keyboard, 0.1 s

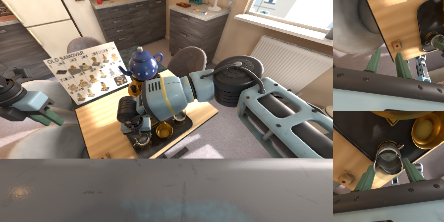R -121 499 214, 0 100 1, 99 0 10, 65. L -384 325 189, 0 100 0, 100 0 2, 34. Base. Head 0 54. Camera 1377, 0 81 58, 100 0 0

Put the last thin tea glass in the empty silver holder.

R> x2
